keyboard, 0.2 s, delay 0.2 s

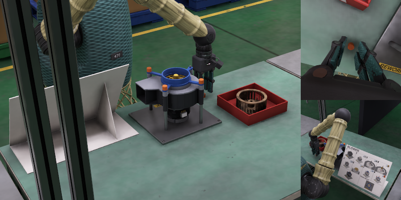R 174 947 1784, 0 100 0, -83 0 -56, 31. Base. Camera 987, -2 49 87, 100 4 0

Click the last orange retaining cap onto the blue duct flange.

> d1 f4 w1
